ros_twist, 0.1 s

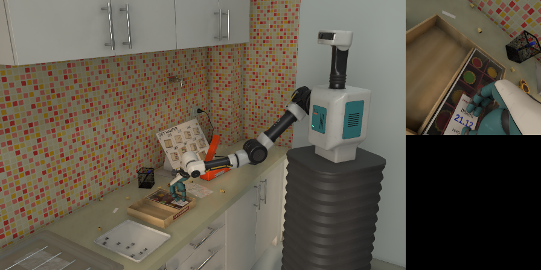R 579 -364 49, -11 18 -98, 52 -83 -21, 23, tips 15 27 124, 23 64 124, 6 65 124, -10 40 66, -21 39 60. Base. Camera 1025 1153 860, -34 -89 -29, -93 36 -2

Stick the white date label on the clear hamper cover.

twist: {linear: {x: 0.021, y: 0.052, z: -0.003}, angular: {x: 0.00, y: 0.00, z: 0.00}}
gripper: {position: 0.028}
thumb: {thumb_x: 0.000, thumb_y: 0.000, thumb_z: 0.000}
index: {index_x: 0.000, index_y: 0.000, index_z: 0.000}
middle: {middle_x: 0.000, middle_y: 0.000, middle_z: 0.000}
ring: {ring_x: 0.000, ring_y: 0.000, ring_z: 0.000}
little: {little_x: 0.000, little_y: 0.000, little_z: 0.000}
cmd_vel: {linear: {x: 0.000, y: 0.000}, angular: {z: 0.00}}
